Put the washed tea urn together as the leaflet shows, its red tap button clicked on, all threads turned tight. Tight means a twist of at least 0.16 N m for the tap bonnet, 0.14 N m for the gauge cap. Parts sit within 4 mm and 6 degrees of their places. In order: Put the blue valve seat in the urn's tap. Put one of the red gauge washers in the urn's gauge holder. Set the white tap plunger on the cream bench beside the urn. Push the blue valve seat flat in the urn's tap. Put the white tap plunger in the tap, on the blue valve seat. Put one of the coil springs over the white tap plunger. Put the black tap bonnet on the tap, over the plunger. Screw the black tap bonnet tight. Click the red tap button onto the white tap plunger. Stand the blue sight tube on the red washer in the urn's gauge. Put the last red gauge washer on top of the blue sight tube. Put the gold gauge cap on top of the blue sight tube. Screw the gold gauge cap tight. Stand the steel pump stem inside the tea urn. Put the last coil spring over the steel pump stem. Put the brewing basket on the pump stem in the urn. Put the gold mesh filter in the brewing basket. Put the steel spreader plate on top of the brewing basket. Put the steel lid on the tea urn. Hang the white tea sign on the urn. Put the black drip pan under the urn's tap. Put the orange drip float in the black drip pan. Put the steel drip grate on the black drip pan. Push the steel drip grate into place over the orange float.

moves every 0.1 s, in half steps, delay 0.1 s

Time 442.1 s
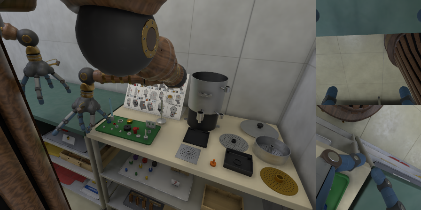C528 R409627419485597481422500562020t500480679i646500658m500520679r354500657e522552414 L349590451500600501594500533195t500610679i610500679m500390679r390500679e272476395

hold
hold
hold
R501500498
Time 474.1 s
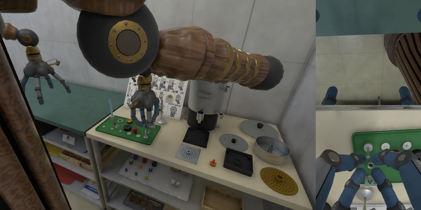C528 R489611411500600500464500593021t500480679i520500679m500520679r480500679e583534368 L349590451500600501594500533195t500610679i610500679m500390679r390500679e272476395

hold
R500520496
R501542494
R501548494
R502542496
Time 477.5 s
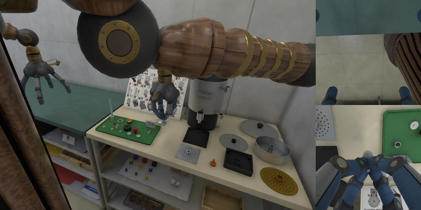C528 R516598412502600506463495593001t500491679i510500679m500511679r489500678e596518340 L349590451500600501594500533195t500610679i610500679m500390679r390500679e272476395

R590450504503500497500
R590450504505500498500
R588450503505500498500
R585450504505500498500
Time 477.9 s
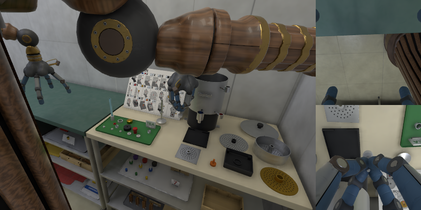C528 R536586414503600509463493593001t500491679i510500679m500511679r489500678e599510324 L349590451500600501594500533195t500610679i610500679m500390679r390500679e272476395

R579450504506500496500t500512493i483501489r518501489e500466450
R570454504e501470461
R554476501503500497500e497486472
R537502501
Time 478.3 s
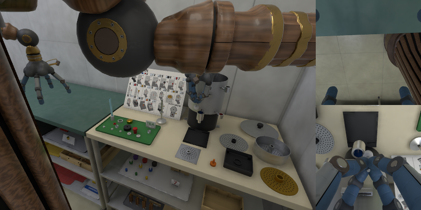C528 R553576415504599512463490592001t500491679i510500679m500511679r489500679e599504313 L349590451500600501594500533195t500610679i610500679m500390679r390500679e272476396

R518524499
R507532499
R501526498
Ri483501490m498479487
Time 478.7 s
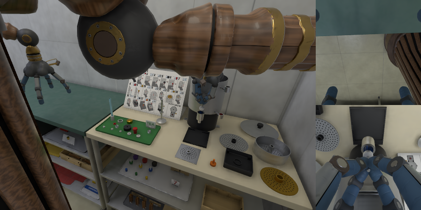C528 R557582415505599513463490592001t500490679i510500679m500511679r489500678e599508312 L349590451500600501594500533195t500610679i610500679m500390679r390500679e272477395

hold
hold
hold
R499514497
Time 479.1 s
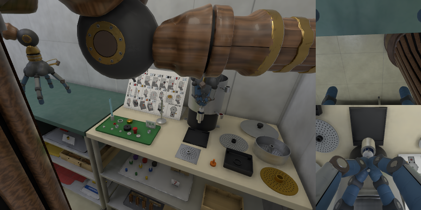C528 R557582415505599513463490592001t500490679i510500679m500511679r489500679e599508312 L349590451500600501594500533195t500610679i610500679m500390679r390500679e272477395

R499530497500502500500
R499534497
R501530498e499510508
R499518497e499502506
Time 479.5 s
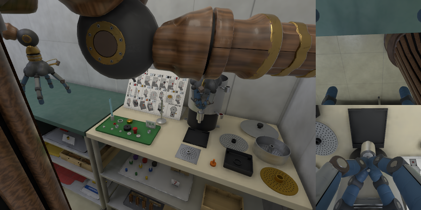C528 R556587415505599513464490593001t500491678i509500679m500511679r489500678e599511313 L349590451500600501594500533195t500610679i610500679m500390679r390500679e272476395

Rt500512493i482500489m500480488r518500489e498512504
hold
hold
R503506497
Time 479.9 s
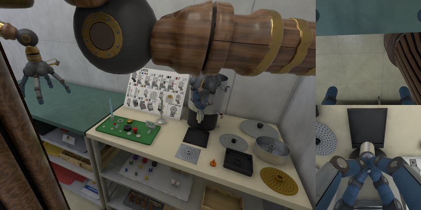C528 R556588415506599513464490593001t500491678i509500679m500511679r489500678e599511313 L349591451500600501594500533195t500610679i610500679m500390679r390500679e272476396

R503496497
R502494496
hold
hold
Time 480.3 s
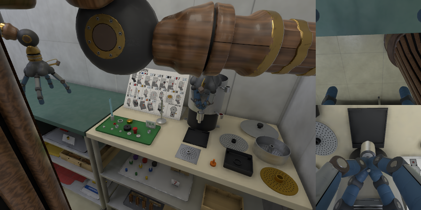C528 R557587415505599513464490593001t500491679i509500679m500511680r489500678e599511313 L349590451500600501594500533195t500610679i610500679m500390679r390500679e272476396

hold
hold
hold
R501482498
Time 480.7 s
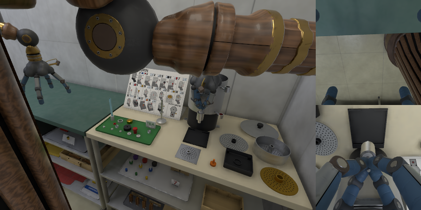C528 R556587415505599513464490593001t500491679i509500679m500511680r489500678e599511313 L349590451500600501594500533195t500610679i610500679m500390679r390500679e272476396

R501466498
R497454497497500501500
R493446495495500502500
R491438492489500504500e501454522 Le502502505
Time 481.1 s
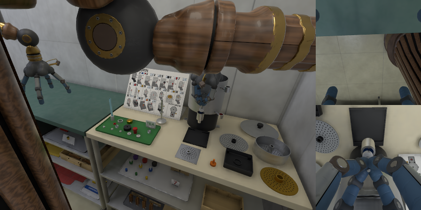C528 R556579415505599512464491593001t500491679i509500679m500511680r489500678e599505313 L349590451500600501594500533195t500610679i610500679m500390679r390500679e272476396

R487438490484500506500e500448526
R489448491484500506500
R491460492489500506500
R495478496
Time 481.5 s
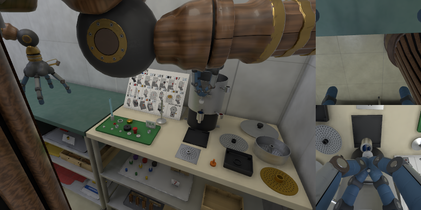C528 R553567413501600502464499593001t500491679i509500679m500511680r489500678e598496318 L349590451500600501594500533195t500610679i610500679m500390679r390500679e272476395

R499494497497500501500
hold
hold
R486520498
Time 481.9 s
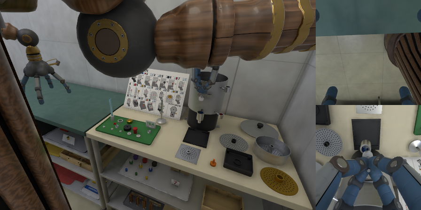C528 R553565413500600500464500593001t500491679i509500679m500511680r489500678e598496319 L349590451500600501594500533195t500610679i610500679m500390679r390500679e272476395

R472542499
R459560500
R449574502e499538537
R443580502
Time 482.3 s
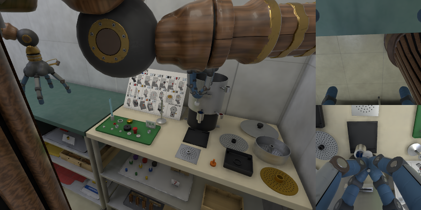C528 R546576413500600500464500593001t500491679i509500679m500511680r489500678e599503324 L349590451500600501594500533195t500610679i610500679m500390679r390500679e272477395

R443580502
R443580502
R443582502502498501500
R443580502e487554545
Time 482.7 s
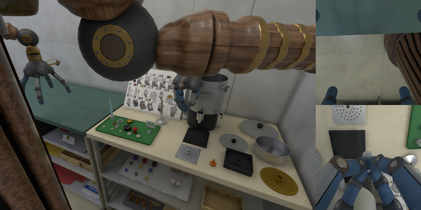C528 R533594414500600500464501593001t500491679i509500679m500511680r489500678e597515334 L349590451500600501594500533195t500610679i610500679m500390679r390500679e272477395

R444578500e486550544
R452580499e484556537
R463580499e486554529
R480564500
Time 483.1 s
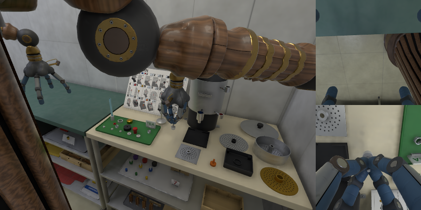C528 R522613415500600500463500593001t500491679i509500679m500511680r489500678e594527343 L349591451500600501594500533195t500610679i610500679m500390679r390500679e272476395

R494546498
R500524496
R502506496
hold
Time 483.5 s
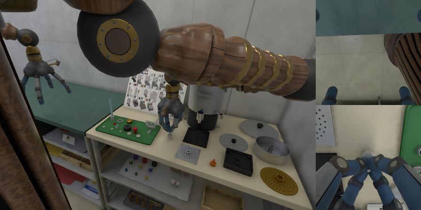C528 R520622415500600500463500593001t500491679i509500679m500511680r489500678e593531343 L349590451500600501594500533195t500610679i610500679m500390679r390500679e272476395

hold
hold
R501500498
R501504498
R501506498
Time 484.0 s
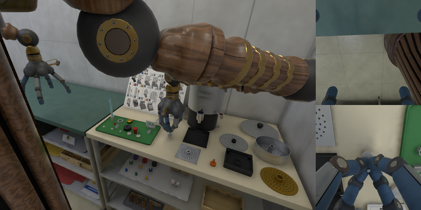C528 R520622415500600500463500593001t500491679i509500679m500511680r489500678e593531343 L349590451500600501594500533195t500610679i610500679m500390679r390500679e272476395

R501506498
R501508498
R501508498
R501506498
